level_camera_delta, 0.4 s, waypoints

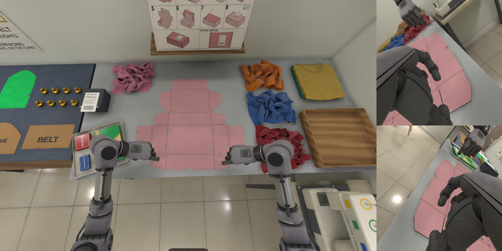R 201 713 96, -14 99 0, -99 -14 1, 25, tips 16 18 109, 23 74 110, 5 43 74, -11 40 66, -27 37 59. L -181 712 113, 13 99 0, -99 13 0, 25, tips 16 -19 108, 23 -74 109, 5 -44 74, -11 -40 66, -27 -37 60. Base. Head 0 69. Camera 1570, 0 93 36, 100 0 0

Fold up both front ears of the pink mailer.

R485550499500500495501t500500500i500500500m500500500r500500500l500500501 L511550500500501505501t500500500i500500500m500500500r500500499l500500500 E499500
